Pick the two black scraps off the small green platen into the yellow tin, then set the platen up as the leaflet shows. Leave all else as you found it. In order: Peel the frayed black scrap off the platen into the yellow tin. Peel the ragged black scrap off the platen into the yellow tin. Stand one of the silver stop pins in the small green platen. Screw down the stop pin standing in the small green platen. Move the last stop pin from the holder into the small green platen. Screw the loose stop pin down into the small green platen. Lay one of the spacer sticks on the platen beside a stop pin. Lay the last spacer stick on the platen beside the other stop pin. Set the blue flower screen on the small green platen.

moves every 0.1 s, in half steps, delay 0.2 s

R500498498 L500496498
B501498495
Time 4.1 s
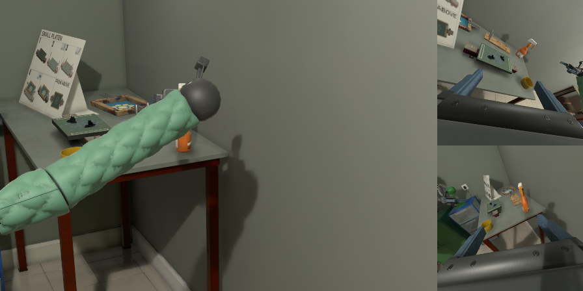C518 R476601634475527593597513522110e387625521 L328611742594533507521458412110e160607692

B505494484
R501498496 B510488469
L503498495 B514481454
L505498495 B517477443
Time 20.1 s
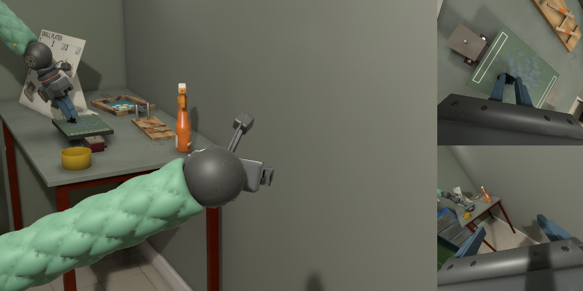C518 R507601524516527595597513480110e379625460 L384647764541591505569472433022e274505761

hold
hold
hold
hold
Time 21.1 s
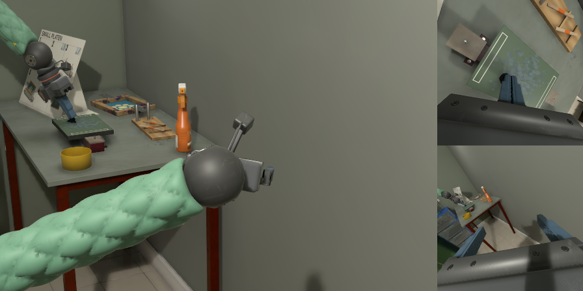C518 R507601525516527595597513480110e379625460 L384645764541591505569472433002e273503761

L511448441507512503500
L518462411509520504500
L521484386511526506500
L525496373513530506500
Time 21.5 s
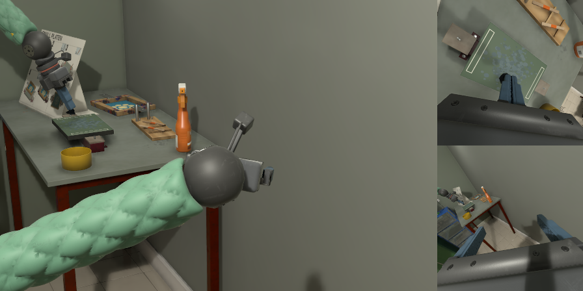C518 R507601524516527595597513480110e379625460 L386636752540592505563477426002e272499760

L524498377513532506500
L525498375513532504500
L525498373515532503500
L525498373514532501500
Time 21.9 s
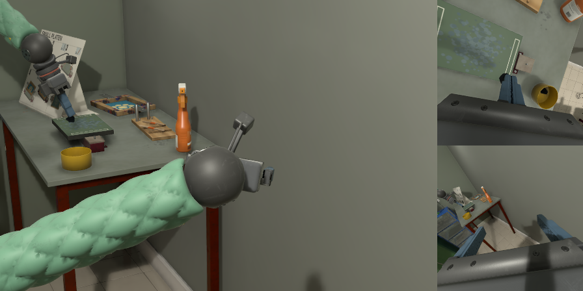C518 R507601525516527595597513480110e379625460 L392636725537593506545487412002e275512761

L524498379513530502500
L521502394510524500500
L518506411508518499500
L511512439506510499500
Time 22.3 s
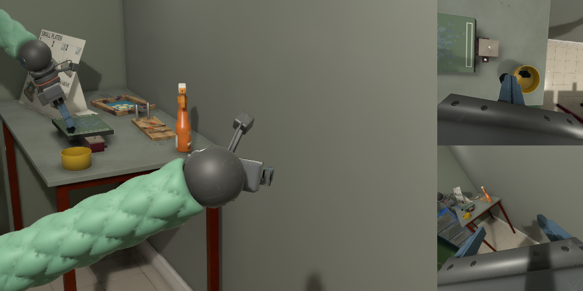C518 R507601525516527595597513480110e379625460 L397637700537592507524497403002e281534761

L506516468504504499500e523548492
L501512486
L499502494500502500500
hold
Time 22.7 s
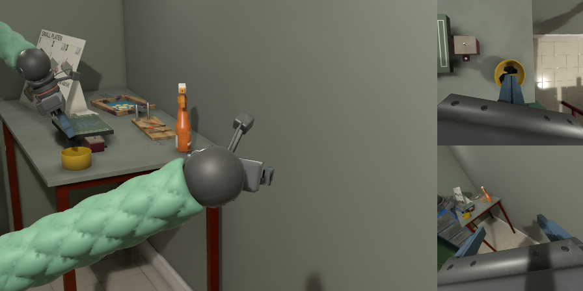C518 R507601525516527595597513480110e379625460 L399640691538592508519500402002e285544759

hold
L500506500
L500518502
L500532500
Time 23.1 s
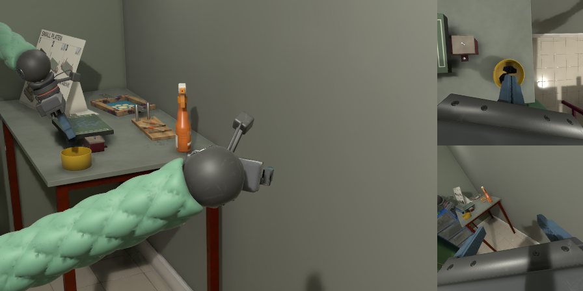C518 R507601524516527595597513480110e379625460 L399641691538592507519500402002e285544759

L498540498500498500500
L498542498
L498540498
L498532498
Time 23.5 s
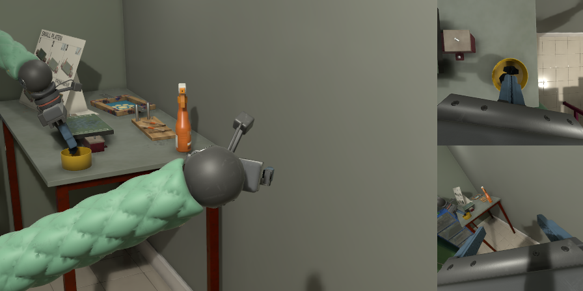C518 R507601525516527595597513480110e379625460 L399649691538592507520500402002e286550758

L500520498
L500510498
L498500498
hold
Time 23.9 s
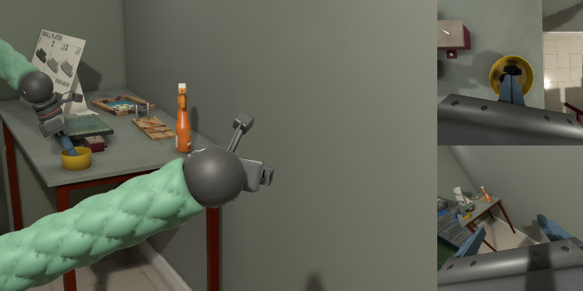C518 R507601525516527595597513480110e379625460 L399655691538592508520500402002e286554756

hold
L498498498500500500522
hold
L500496498
hold
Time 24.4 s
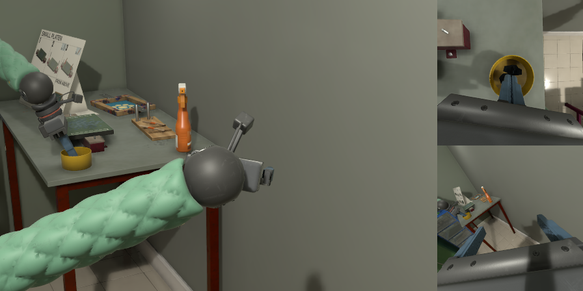C518 R507601525516527595597513480110e379625460 L399655691538592507520500402008e286554756

L498494498
L498484498
L500468500
L501446504
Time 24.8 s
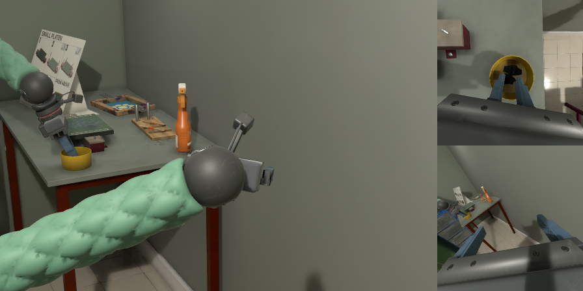C518 R507601525516527595597513480110e379625460 L399654691538592507520500402024e286553757

L505432515500496500500
L516442550500486500500
L527458587500476500500
L535474609502468498500
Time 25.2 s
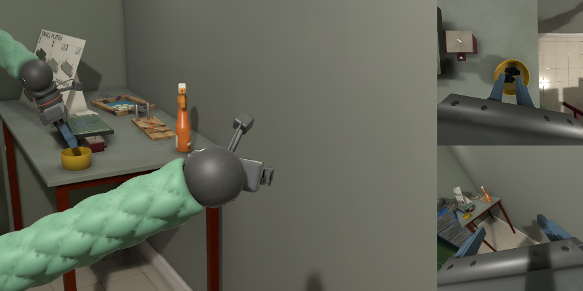C518 R507601525516527595597513480110e379625460 L400643694538592508522500402024e285544759

L535488611502464498500
L536492613502462500500
L534492614502460500500
L533492610502460498500e518514499
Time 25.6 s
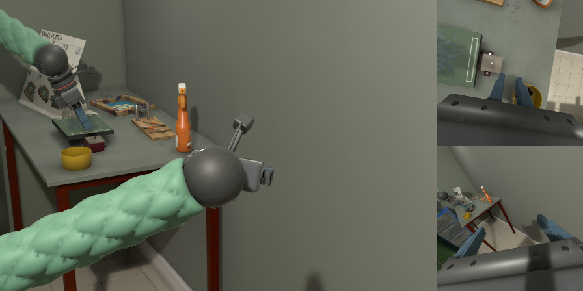C518 R507601525516527595597513480110e379625460 L408639718535592518545500411024e284540760

L531492612502458498500
L534490614502456500500
L533492610502458500500
L533492612504458499500
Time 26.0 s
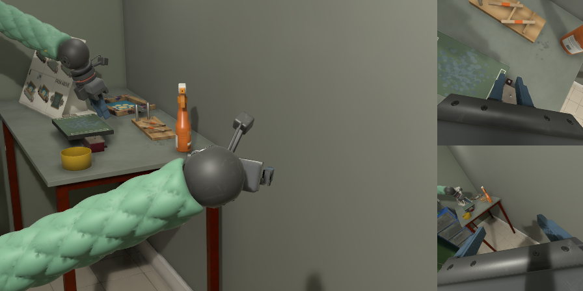C518 R507601525516527595597513480110e379625460 L416638743528592528571500429024e287542760

L531492612504458499500
L533492608502462500500
L530492602502466500500
L525492591504474499500
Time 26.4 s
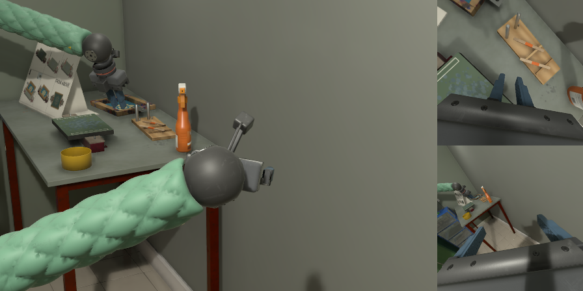C518 R507601525516527595597513480110e379625460 L424637769518591537589500455024e294550758

L522492575504480499500
L516494552502486500500
L510494531502492500500
L503496514
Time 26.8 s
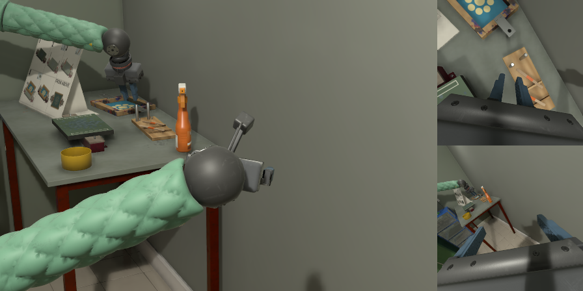C518 R507601525516527595597513480110e379625460 L429637788511591540596500473024e301555756

hold
hold
hold
L500500500494500501500
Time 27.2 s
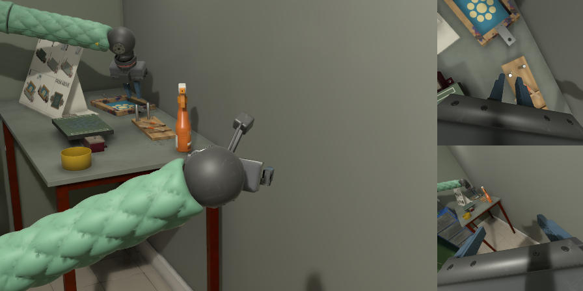C518 R507601524516527595597513480110e379625460 L430637791510591541597501475024e302556756

L503504504486500503500
L501510506478500504500
L501514506472500505500
L501516504471500506500
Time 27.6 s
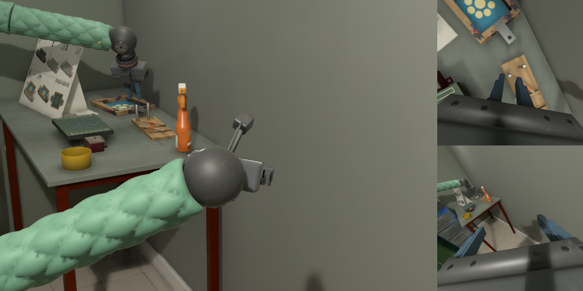C518 R507601525516527595597513480110e379625460 L431638792508594532597500475024e304557755

L500514498471500508500
L500510498475500507500
L500510498480500504500
L498514498482500503500
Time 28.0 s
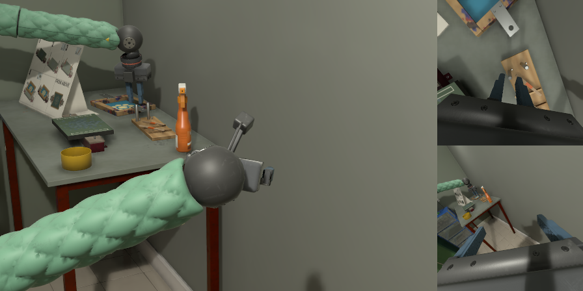C518 R507601525516527595597513480110e379625460 L431642792503599511597500475024e309561753

L498516498485500505500
L500520498491500504500
L498520498
hold
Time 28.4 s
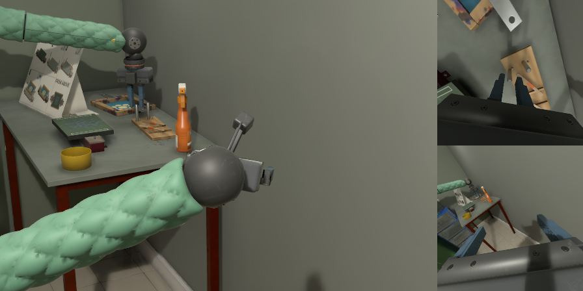C518 R507601525516527595597513480110e379625460 L431646792500600500597500475024e313564752

L498500498
hold
hold
L498496498500500500477
hold
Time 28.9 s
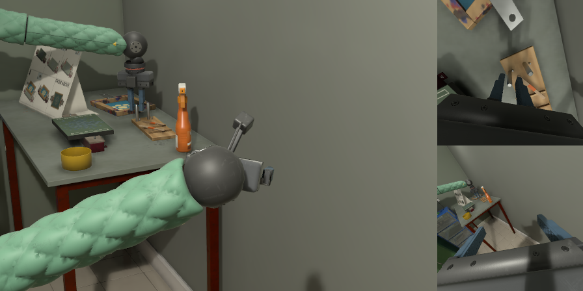C518 R507601524516527595597513480110e379625460 L431649792500600500597500475024e314566751

hold
hold
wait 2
L498492498
L498480498
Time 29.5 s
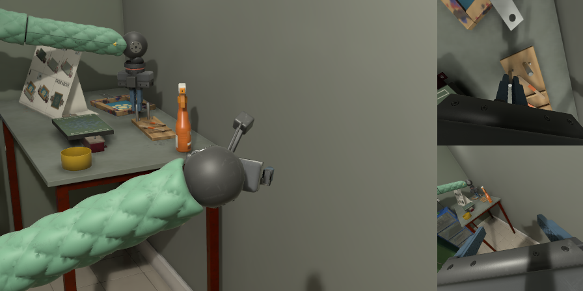C518 R507601525516527595597513480110e379625460 L431649792500600500597500475009e314566751

L497464494500498498500
L492446479500490498500
L484438460500480500500
L472450428500464500500
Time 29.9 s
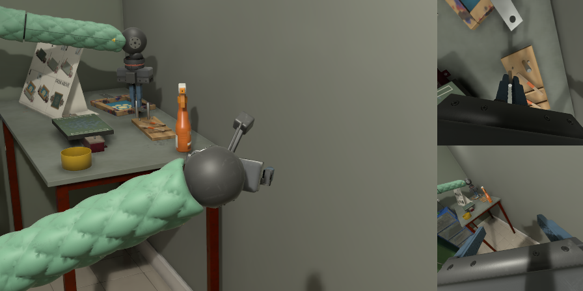C518 R507601525516527595597513480110e379625460 L431643791500600499598499478009e311562753

L463474399500452500500
L458490384498442500500
L457496380498436500500
L457498382498436500500e470488504
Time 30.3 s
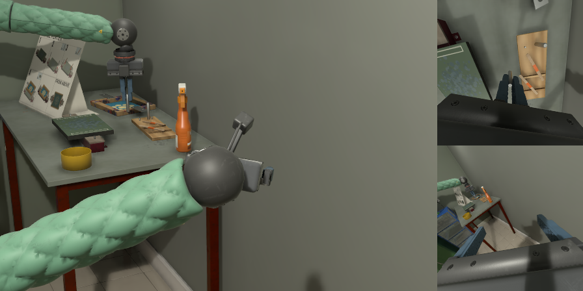C518 R507601524516527595597513480110e379625460 L424636771501600500599499512009e299556756

L458498384498436500500e476490502
L457498382498436500500
L458498386498440500500
L462498397498450500500
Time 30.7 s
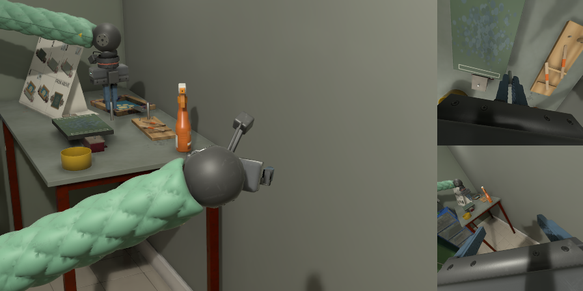C518 R507601524516527595597513480110e379625460 L414636746501600501582499557009e291551758

L470500414498462500500
L479504441498476500500
L487506464498486500500
L493504483
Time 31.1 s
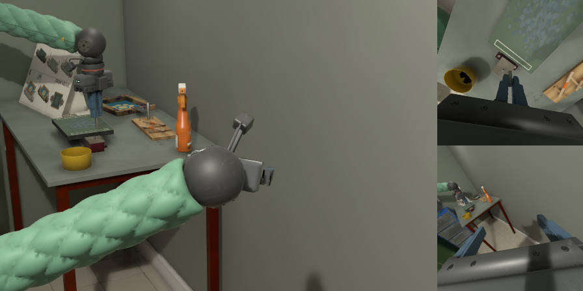C518 R507601524516527595597513480110e379625460 L408637728501600500562499579009e288551757

L497500494500498500500
hold
hold
hold
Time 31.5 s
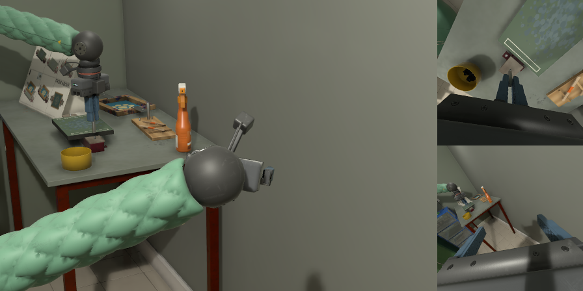C518 R507601525516527595597513480110e379625460 L407638726501600500559500581009e288551757

L498500498
L500506498
L500508498
L500506498
L498506498
